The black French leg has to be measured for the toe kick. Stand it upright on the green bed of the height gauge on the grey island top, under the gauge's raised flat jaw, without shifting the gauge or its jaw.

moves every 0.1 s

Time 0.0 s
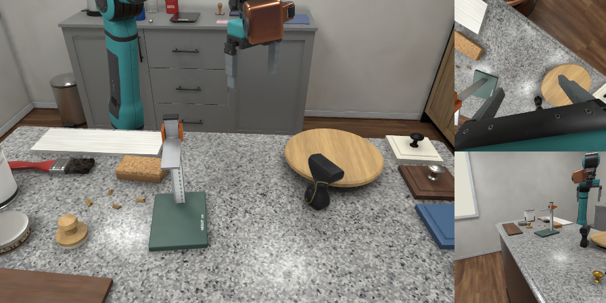C535 R514579430500600500576500565110

R499499501
R503501497498501498500
R508504491494502495500
R516508484490503492500
R522511478486504488500
R525514475483505487500
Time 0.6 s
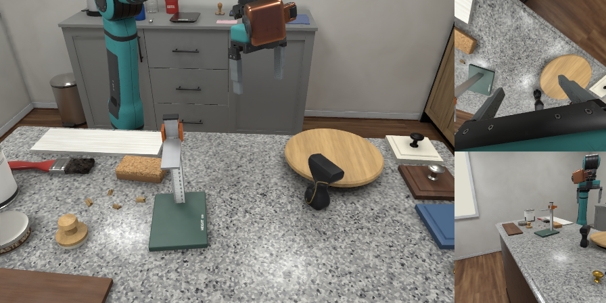C535 R518581426507599491578500563110

R526514473481505486500
R527514473481506486500
R528514472481505485500
R529516470480506486500
R530517468480506486500
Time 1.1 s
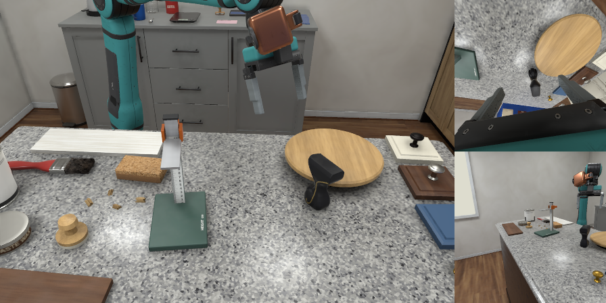C535 R530588414524590465583500556110

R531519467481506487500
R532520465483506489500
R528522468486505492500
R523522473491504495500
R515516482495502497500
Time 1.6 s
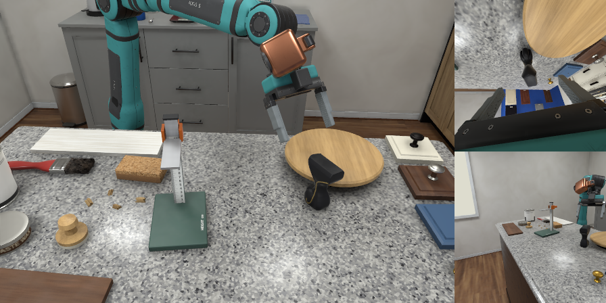C535 R542597400532576444587500549110

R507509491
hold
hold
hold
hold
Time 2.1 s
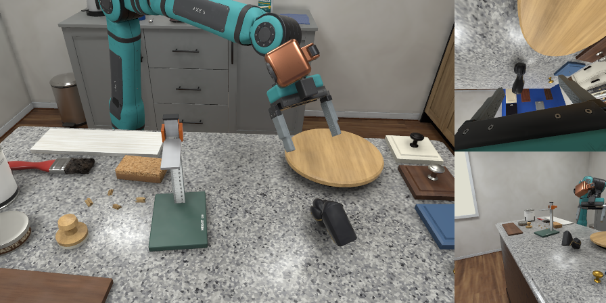C535 R544599398532575442587500549110

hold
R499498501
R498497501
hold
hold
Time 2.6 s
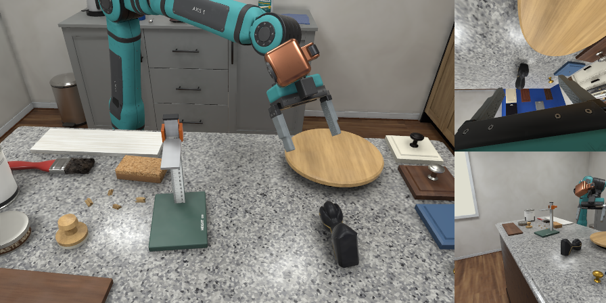C535 R544599398532575442587500549110

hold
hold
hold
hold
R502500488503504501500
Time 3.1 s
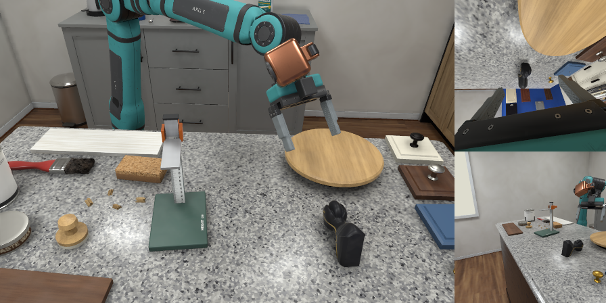C535 R544599398532575442587500549110

R505501475506507503500
R509503459511511505500
R511505451514513507500
R511507448516515507500
R511509449517516506500
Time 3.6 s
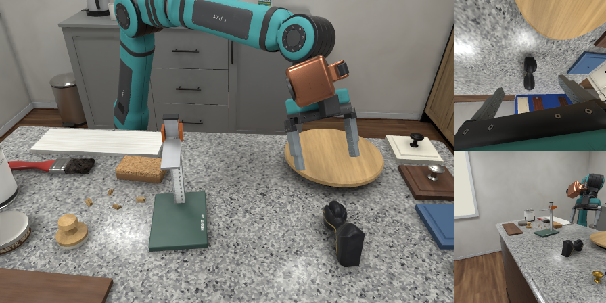C535 R548601380517586452594500533110

R511511451518516505500
R510513453518515505500
R509516457518514504500
R507517462517512503500
R504516469514510502500
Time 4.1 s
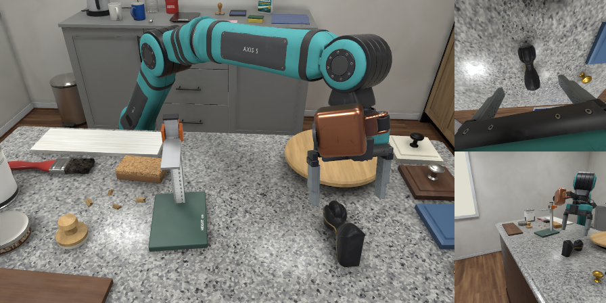C535 R553608361504597474599500513110

R503514476511508502500
R501509485
hold
R499500499501501500500
hold
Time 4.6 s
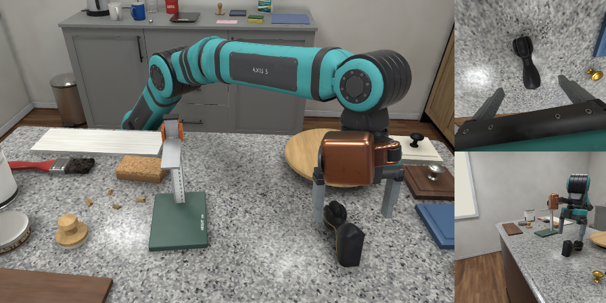C535 R553611356501598481600500507110

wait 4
R500498501
hold
R500498501
hold
hold
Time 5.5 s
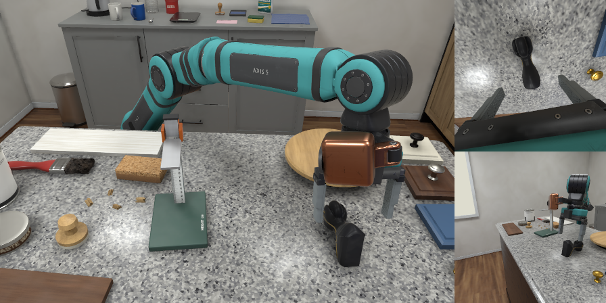C535 R553611356501598482600500507110

R500510498504500500460
R501523494509500500460
R502534490513500501463
R502537490514499501500
R500530493511499501500
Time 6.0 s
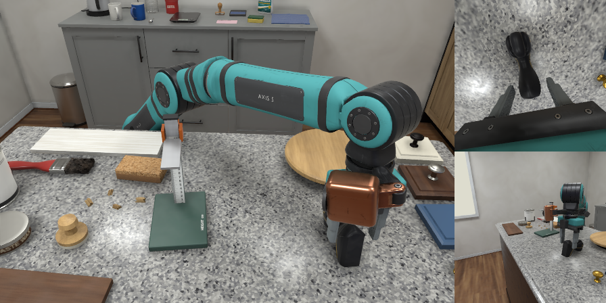C535 R554622353500600495600500508065

R499521495508500500500
R499511498505500500500
R499499501500500500500
hold
hold
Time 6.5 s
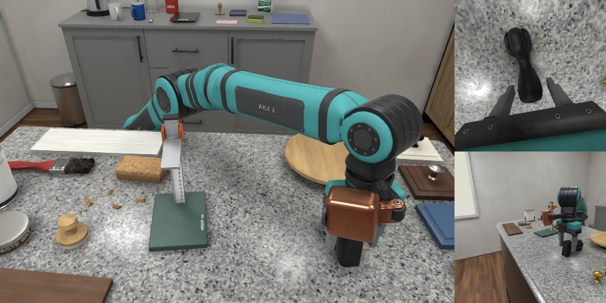C535 R554624353500600498600500508065

hold
hold
R500503500497501500493
R500506499495501499460
R500506499495501499460
R500503500497501500460
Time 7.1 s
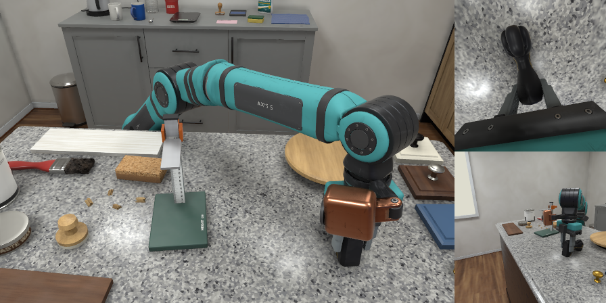C535 R554625352501600494600500507041

R500503500499501500490
R500503500499500500490
R500503500500500500490
hold
R500503500500500500500
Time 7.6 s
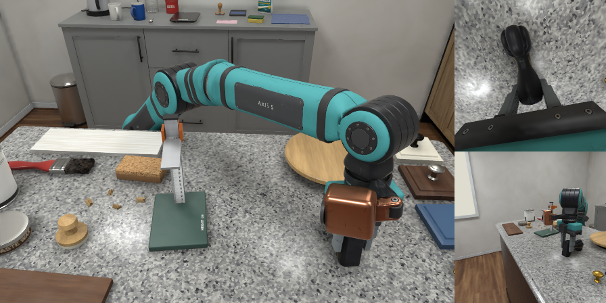C535 R554625352500600493600500507041

hold
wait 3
R498496501496500499504
R496489502493501499500
R492477504487503499500
R488467505484505499500
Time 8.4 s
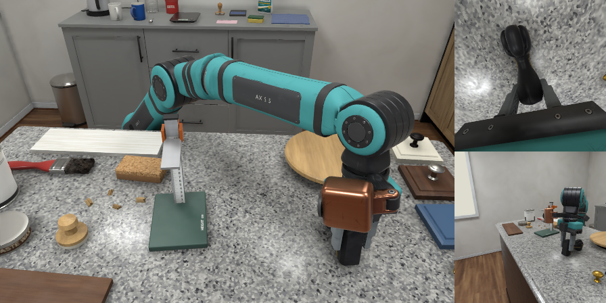C535 R553623352501599487600500506042

R485460506481507499500
R482460506480509500500
R480462506480510501500
R479465506480511501500
R477468506480512502500
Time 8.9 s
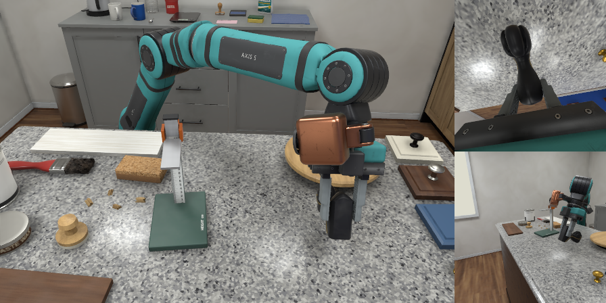C535 R546608354497592460600500493042

R476471506480513502500
R475474507481514503500
R474477508482514504500
R473480508482514505500
R472483509483515505500
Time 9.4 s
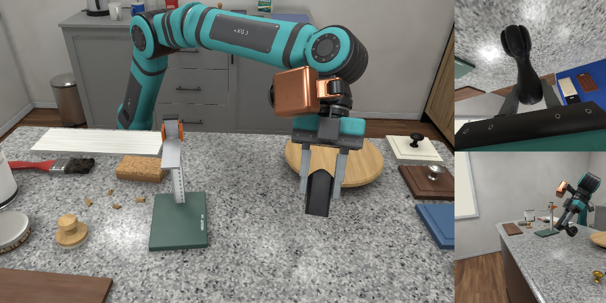C535 R536598357484577439597500474042

R471485510483515506500
R471488510484515507500
R470491511484515508500
R469494511485516508500
R468496512485516508500
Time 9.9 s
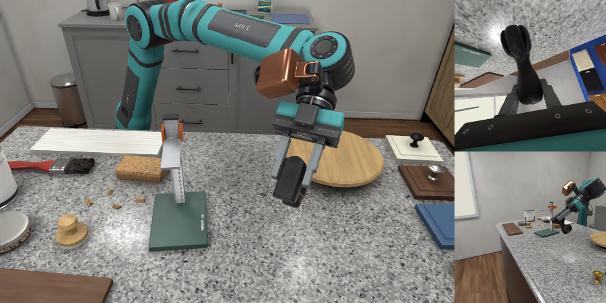C535 R524594361463559428589500454042

R468498512486517509500
R468501513487517509500
R467503513488518510500
R466504513488518510500
R465505513489518510500
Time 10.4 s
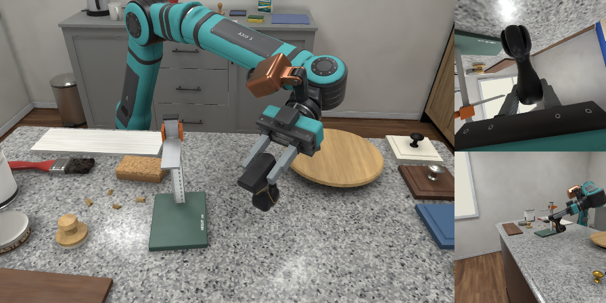C535 R511595366439539430575499434042

R467506512491518510500
R469506511493517509500
R474506509495515508500
R479505507496512506500
R487503505
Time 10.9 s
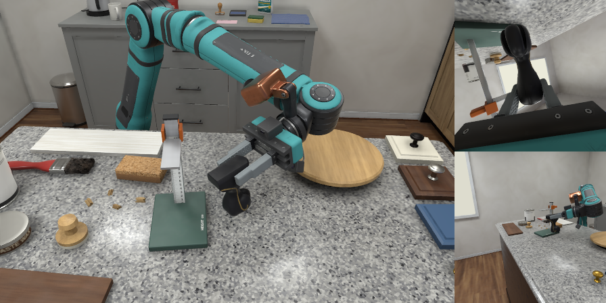C535 R499597370422523442559499419042

R493501503499504502500
hold
hold
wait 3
R498499500
hold
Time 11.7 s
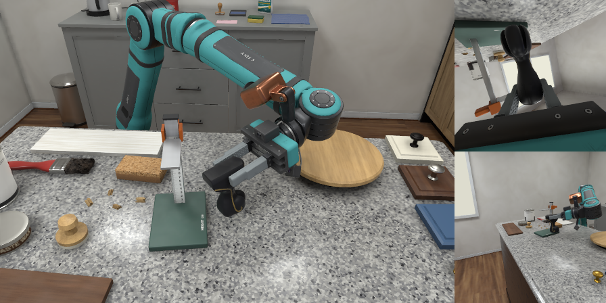C535 R498598370419521445556500417042

hold
hold
hold
R492501502499504502500
R484502504497508504500
R476504505496512506500
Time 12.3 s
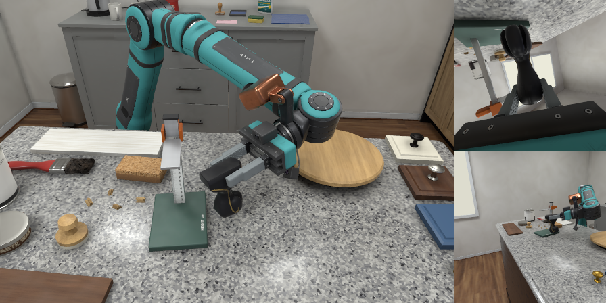C535 R495599370417519447554500416042

R470504505496514507500
R466505503496514507500
R463505500497512507500
R464505496498508505500
R466505492
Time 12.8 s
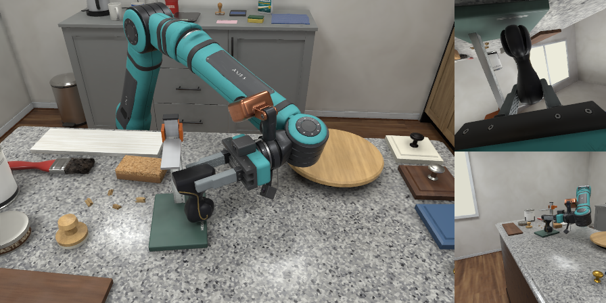C535 R482601371408508462538500408042

R475506493
R482507494
R491507498
R495506499
R498504500
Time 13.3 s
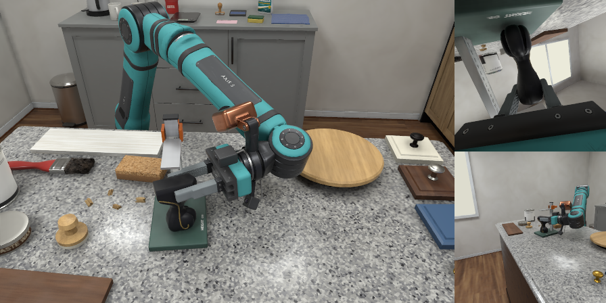C535 R475604368407508463537500407042

hold
hold
R499501501500500500518
hold
hold
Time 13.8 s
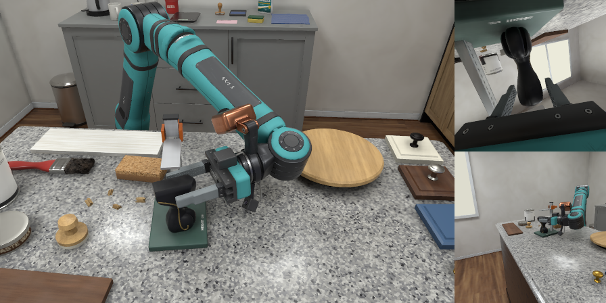C535 R474605368407508463537500407060

hold
R501497501
R507495503
R516492507
R528487513
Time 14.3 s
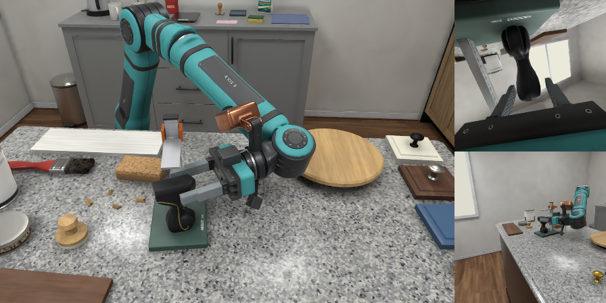C535 R477604369407508463537500407060

R540481518
R550474521
R554469523501500500540
R552467522500500500540
R544469519500500500540
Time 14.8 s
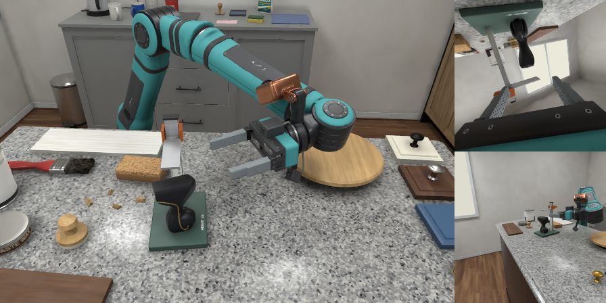C535 R498593378407508463537500407098

R529478513500500500523
hold
hold
hold
hold
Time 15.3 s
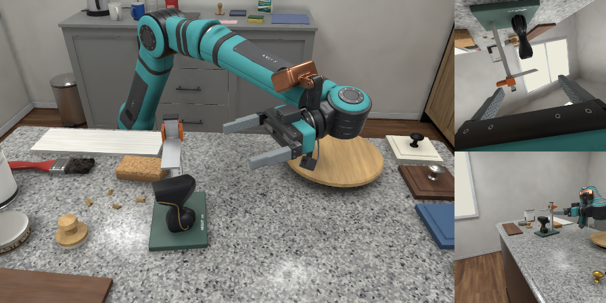C535 R504589380407508463537500407110

hold
hold
hold
hold
hold
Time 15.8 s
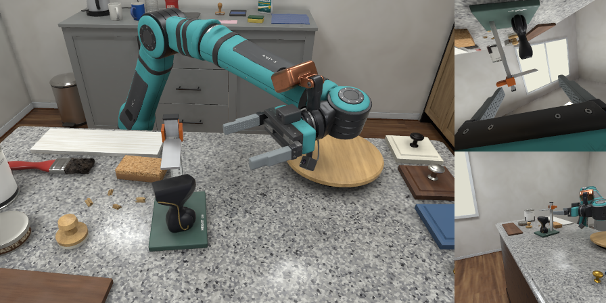C535 R504589380407508463537500407110

done
